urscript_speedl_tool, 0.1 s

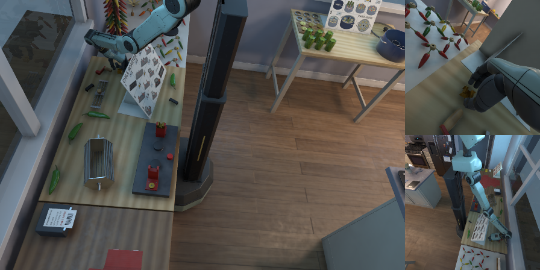R -331 1314 1381, 0 100 -1, 100 0 7, 40, tips 19 27 149, 30 86 150, 8 86 149, -13 48 80. Base. Camera 1352, 12 81 57, 99 -15 0

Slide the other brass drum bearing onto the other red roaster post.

speedl(in_tool([0.003, -0.004, 0.053, 0.00, 0.00, 0.00]), a=5)
rq_move(166)
set_thumb([0.000, 0.000, 0.000])
set_index([0.000, 0.000, 0.000])
set_middle([0.000, 0.000, 0.000])
set_ring([0.000, 0.000, 0.000])
set_base([0.000, 0.000, 0.00])
